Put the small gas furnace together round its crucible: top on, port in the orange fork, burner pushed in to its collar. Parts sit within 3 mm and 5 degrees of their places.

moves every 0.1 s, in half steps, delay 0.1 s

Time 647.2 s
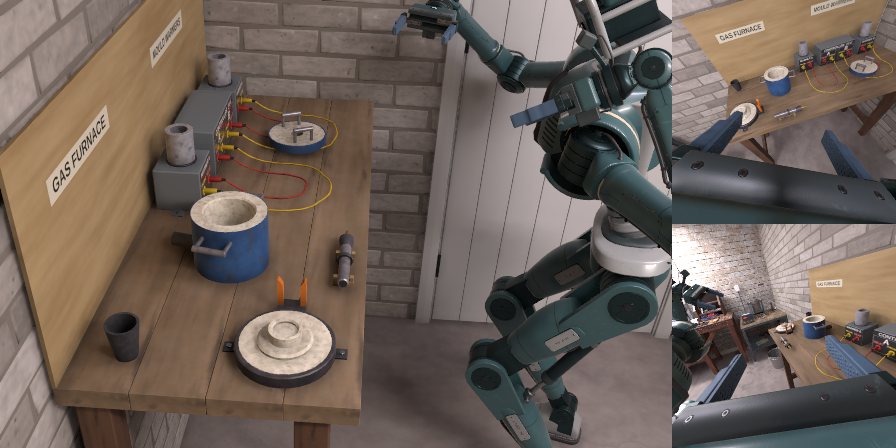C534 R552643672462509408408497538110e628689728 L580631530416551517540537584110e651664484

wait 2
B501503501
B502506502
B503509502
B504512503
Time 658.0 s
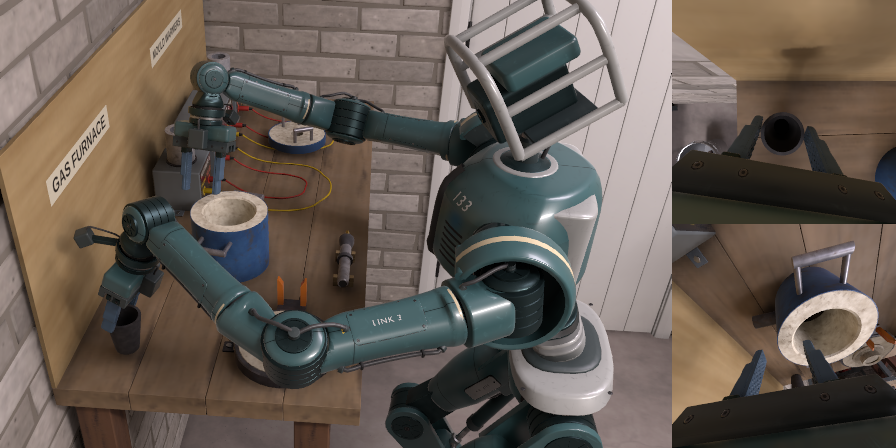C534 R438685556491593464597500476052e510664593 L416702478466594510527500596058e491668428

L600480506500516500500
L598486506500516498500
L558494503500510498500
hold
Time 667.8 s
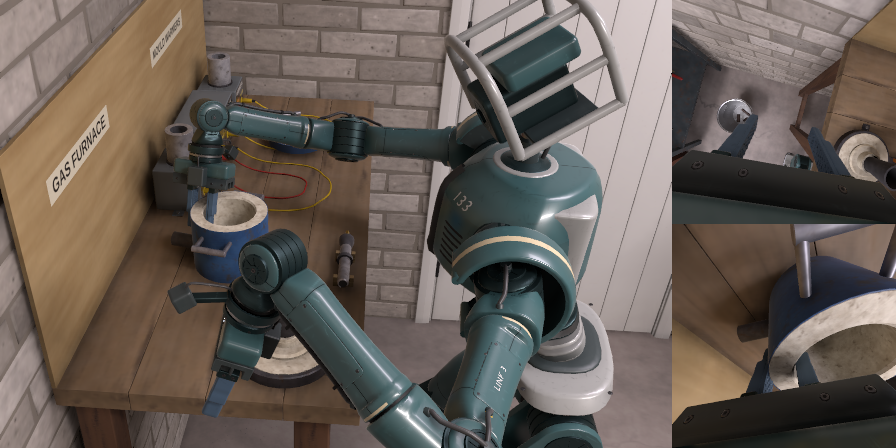C534 R438702549491593464597500475026e511674592 L467674413465594500500500600071e538662377

hold
L500500500
L500500500500498500500
hold
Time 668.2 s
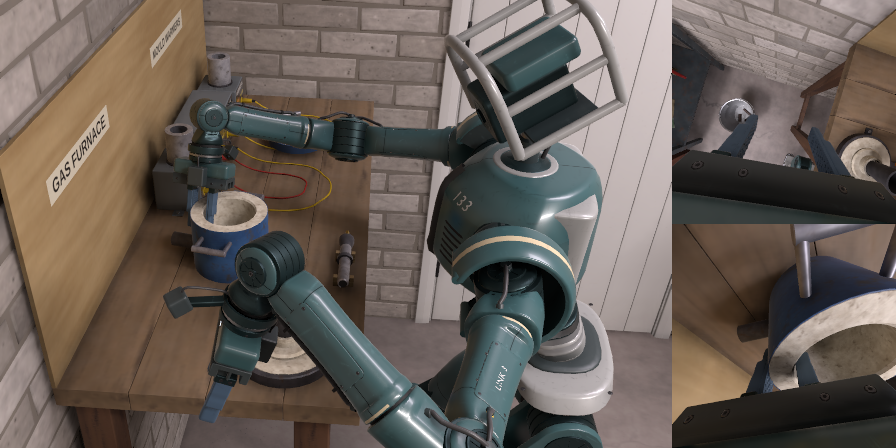C534 R438702549491593464597500475026e511674592 L466673411465593498497500600071e538662377

L500502500500500500500
hold
R500498498 L500500500
R500482498
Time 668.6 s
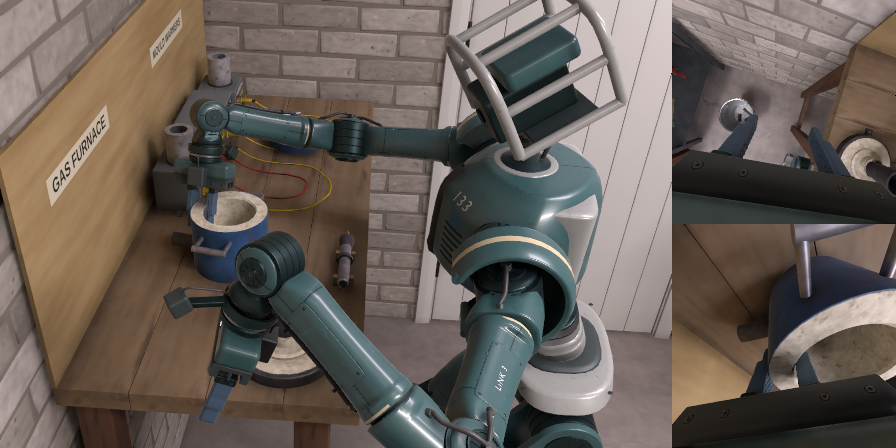C534 R438702549491593464597500475026e511674592 L466674411465593498497500600071e538662377

R500460498
R503422495500504500500
R511390493499510496500
R519394483499522496500 L502500500
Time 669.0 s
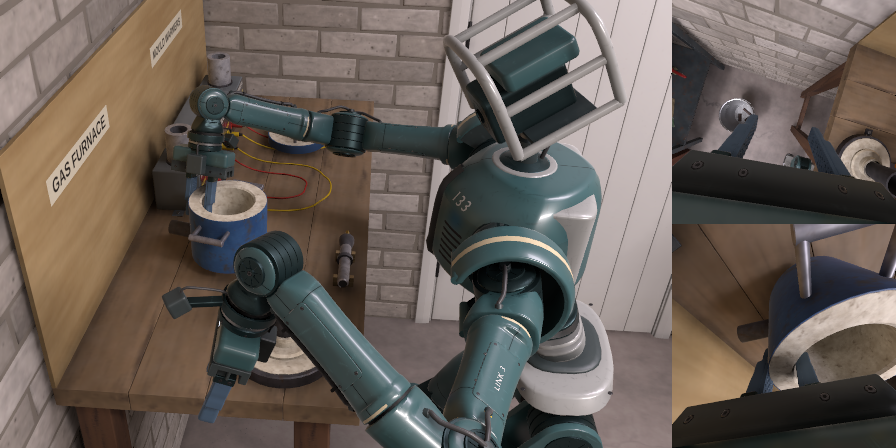C534 R438695549489593465597502474026e510670592 L466674411465594498497500600071e538662377

R525412476499532496500
R531430472497536497500e504476509
R533436472497536497500e504478507
R536440467499536496500e502474502
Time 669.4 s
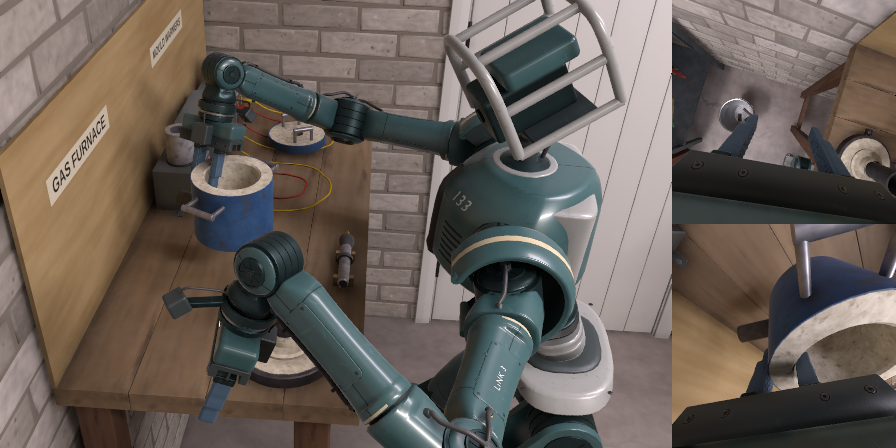C534 R443675544481593468587501451026e510663592 L466674411465594498497500600071e538662377

R537444463499538496500e502468500
R540448460498538498500e502462502
R542456460497536497500e504460501
R545464455497536497500e503462497
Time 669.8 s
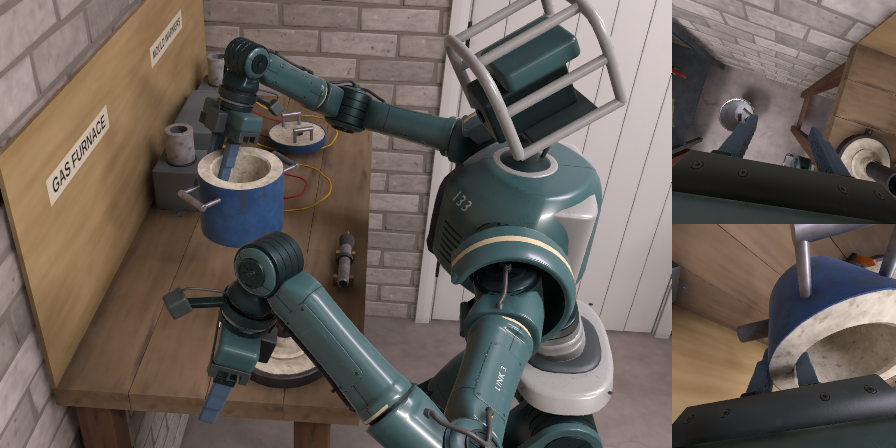C534 R451665536472593476570502428025e510657593 L466674411465594498497500600071e538662377

R548470448497538497500e505460495
R551484443497538497500e504462491
R552492441495538497500e500464482
R554500438496538499500e499466476
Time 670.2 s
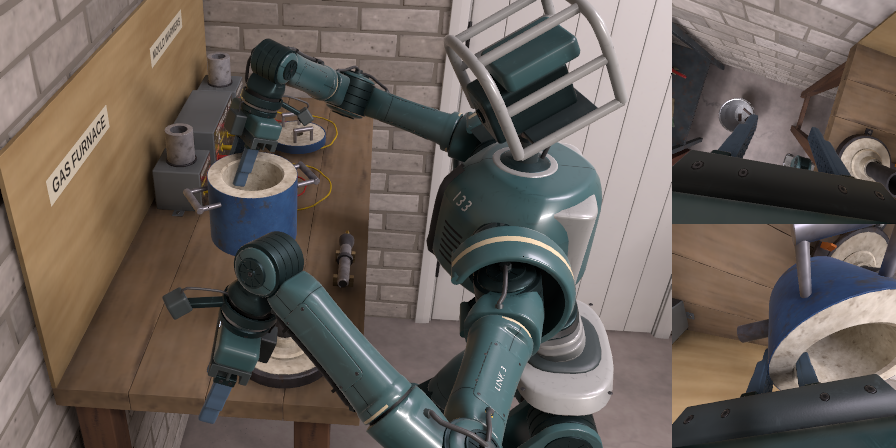C534 R461661524467593484546502411025e511648591 L466674411465594498497500600071e538662377

R555502436496538499500e497466468
R555506436495536497500e499458461
R555508436495536497500e500460457
R553510436496536499500e499468449
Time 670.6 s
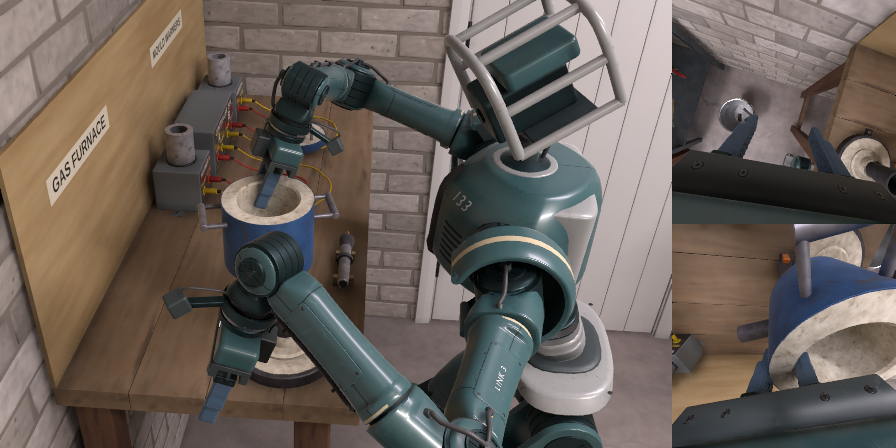C534 R473663511464593494520502402025e510640583 L466674411465594498497500600071e538662377

R550510439496534501500e502464448
R539508454496526499500e505470460
R524504470496516499500e502486475
R511498485e500498490
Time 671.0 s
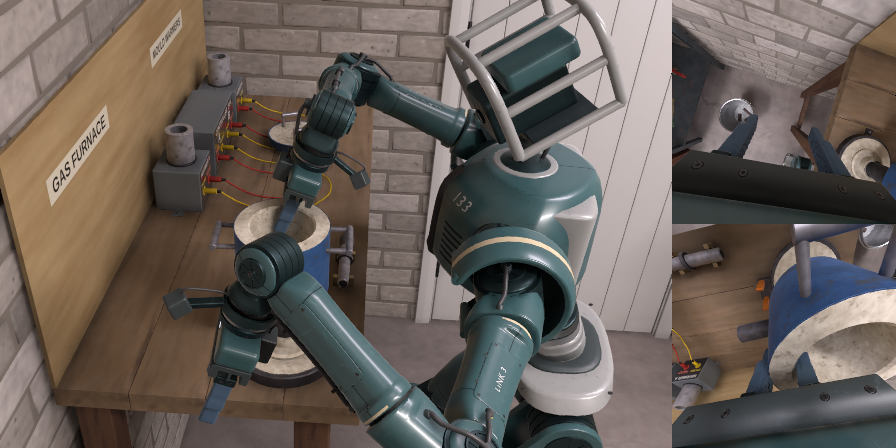C534 R482667499464593503498502400025e511632572 L466674410465594498496500600071e538662377

R505494495494502501500e500500502
Re500500508
hold
R500494500494500501500
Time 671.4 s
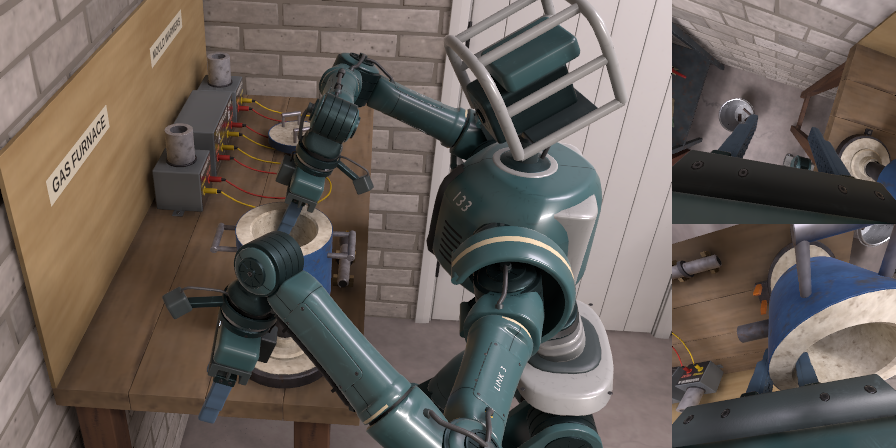C534 R483667498464593503496502400025e511632570 L466674411465594498497500600071e538662377

hold
hold
R502492498494500501500
hold
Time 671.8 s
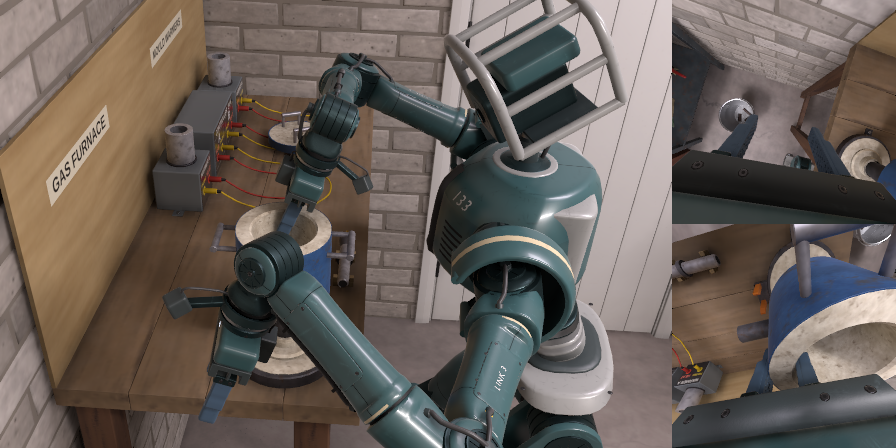C534 R483667498463593502496501400025e511632570 L466674411465594498497500600071e538662377

R502502498
R503520497494500499500
R503542495
R503560493494500499500
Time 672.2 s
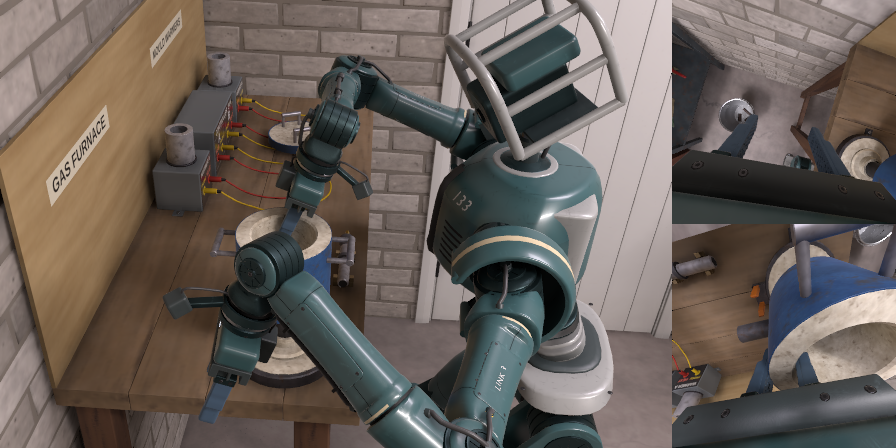C534 R483670498463593501495500400025e510633571 L466674411465594498497500600071e538662377

R503564495494500499500
R503558495
R502550498e495524503
R502546498496500499500e496518501
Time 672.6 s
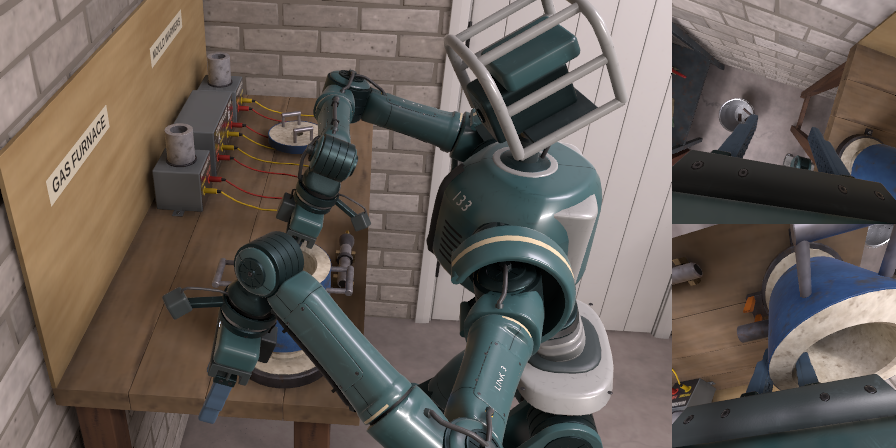C534 R483686497464593500495499400025e508641572 L466674411465594498497500600071e538662377

R504536499
R504524499
R502514500
R502510498
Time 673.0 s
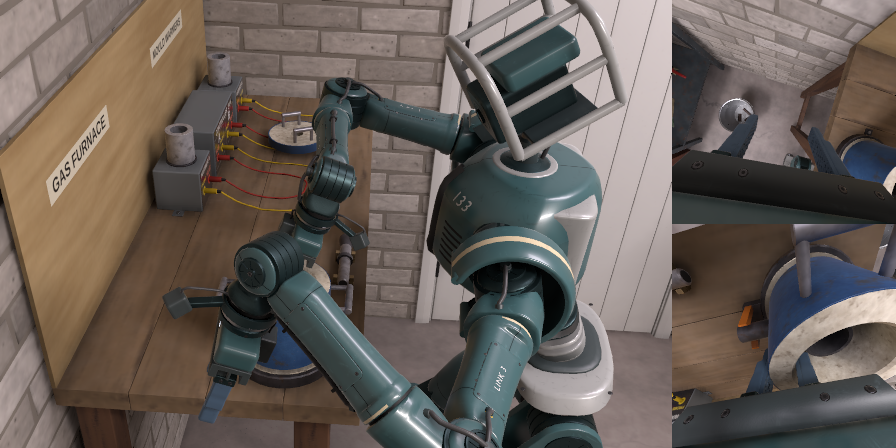C534 R483694497464593500495499400025e507645572 L466674411465594498497500600071e538662377

R502506498
hold
hold
hold
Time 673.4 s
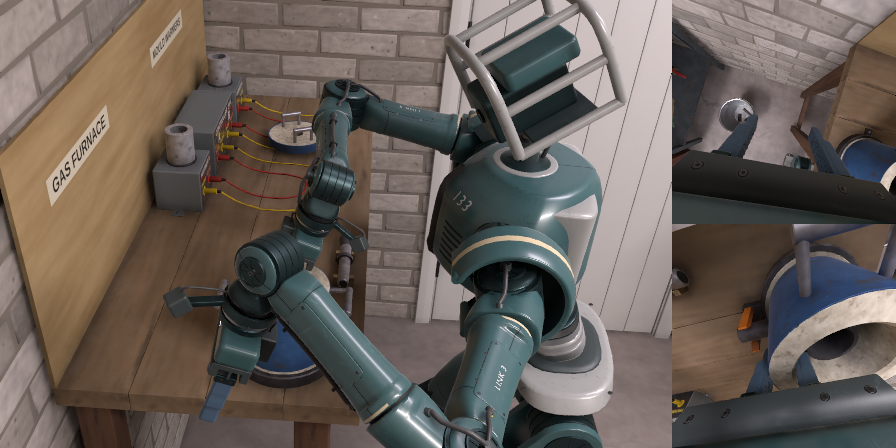C534 R483696497464593500495498400025e507646572 L466674411465594498497500600071e538662377

R502494500
hold
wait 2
R500500498500500500511
R501502496
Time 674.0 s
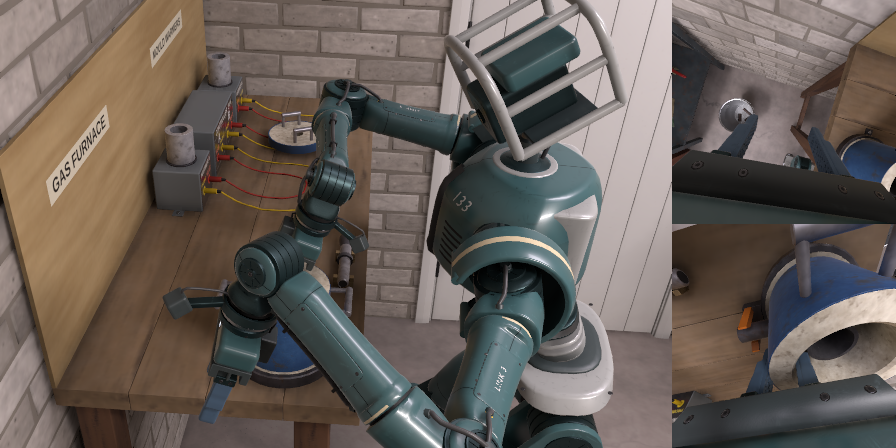C534 R483696497464593500495498400025e507646573 L466674411465594498497500600071e538662377

R503506495
hold
hold
hold
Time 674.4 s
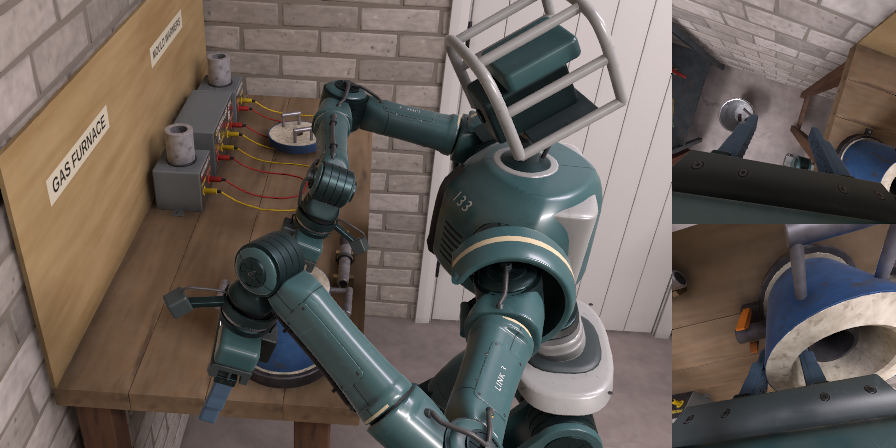C534 R483696497464593500495498400036e506646572 L466674411465594498497500600071e538662377

R502494500
R508478500
R516456500
R527430502
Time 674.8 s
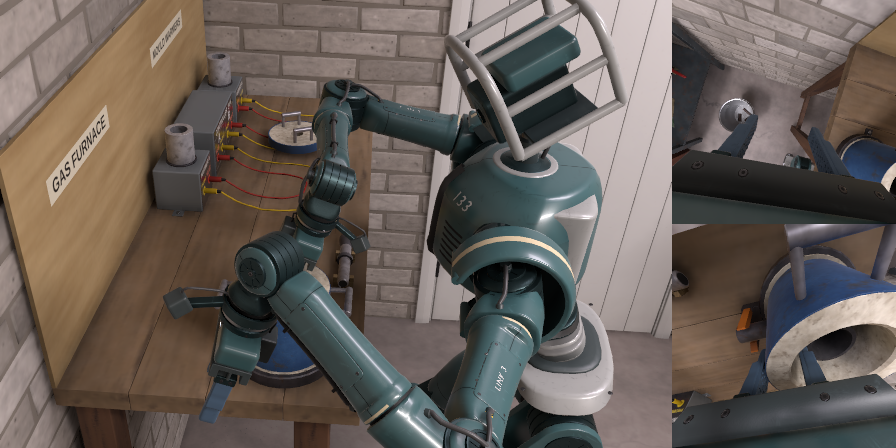C534 R483694497464593500495498400036e507645572 L466674411465594498497500600071e538662377

R529420512500502500500
R523430536500506500500
R513454565500510500540
R502480590502516500540e521488573
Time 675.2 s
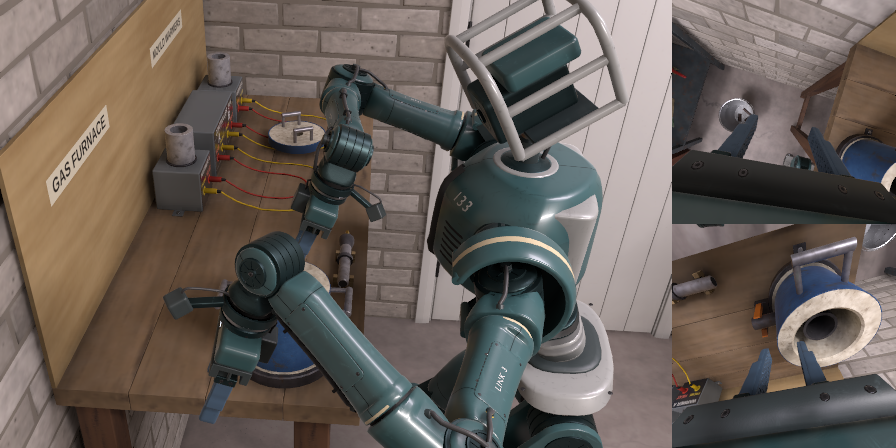C534 R489679500464593500493498400036e509638575 L466674410465594498497500600071e538662377

R493500604502518500539
R488510609502518500500
R489512611500518500500
R489510613500520500500
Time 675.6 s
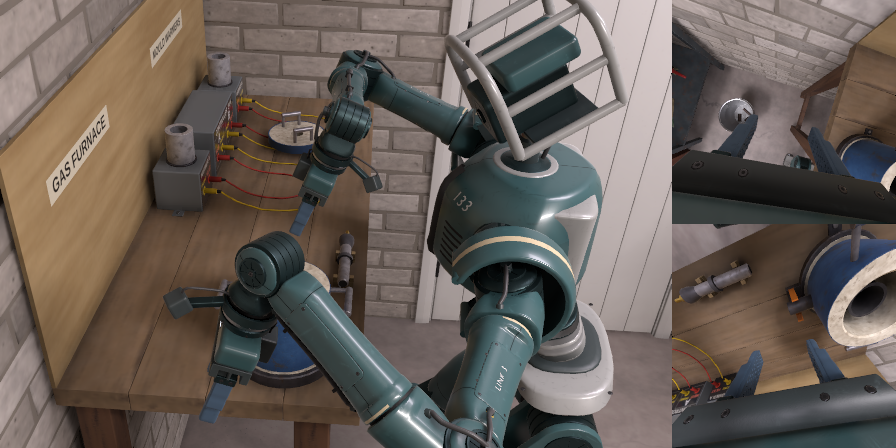C534 R488677521464593505481498402066e514638592 L466674411465593498497500600071e538662377

R491510611502520500500
R490510609502518500500
R490510609502518500500e558514573
R491510611502518500500
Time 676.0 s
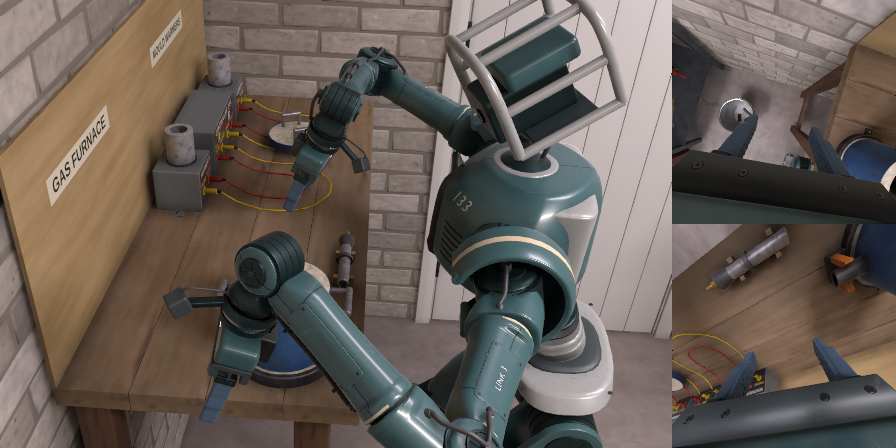C534 R486679543465593510469499405078e524643611 L466674411465594499497500600071e538662377

R490510609502518500500
R491510611500520500500
R491510611500520500500
R491510611502520500500
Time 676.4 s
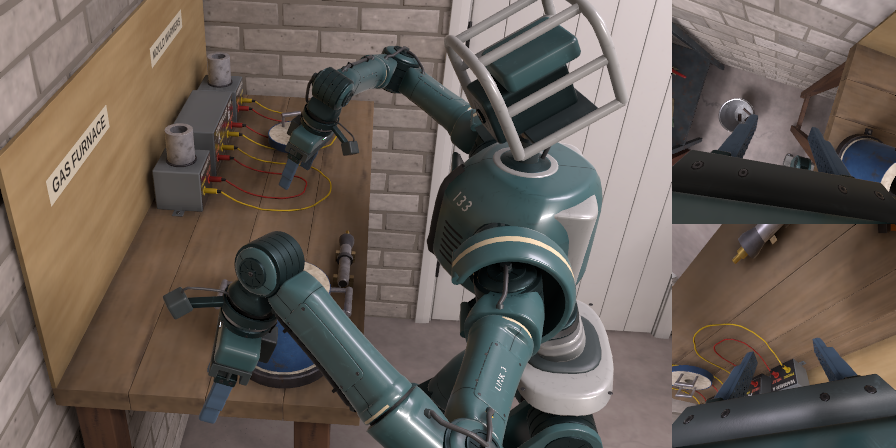C534 R483682570467593516455499411078e537648625 L466674411465594498497500600071e538662377

R491510611502518500500
R491510611502518500500e559512532
R492508609502520502500
R492508609502520502500
